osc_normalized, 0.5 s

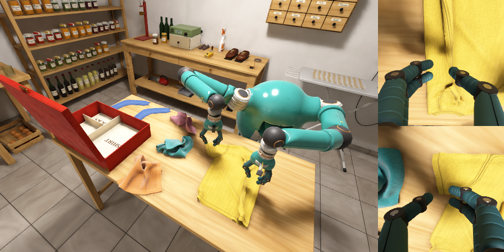R 336 -354 80, 0 1 -100, -14 99 1, 26, tips 0 -22 146, 12 21 147, -12 21 147. L 511 -149 84, -1 0 -100, -33 -94 1, 26, tips 0 22 146, 12 -21 147, -12 -21 146. Base. Camera 1011 -368 714, -77 -12 -63, -19 98 5

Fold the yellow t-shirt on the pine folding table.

[-0.058, 0.015, -0.003, -0.002, -0.007, 0.029, 0.58, 0.000, 0.000, 0.000, 0.000, 0.000, 0.000, 0.000, 0.000, 0.000, 0.041, -0.019, 0.002, 0.009, -0.010, -0.022, 0.59, 0.000, 0.000, 0.000, 0.000, 0.000, 0.000, 0.000, 0.000, 0.000, 0.000, 0.000, 0.000]
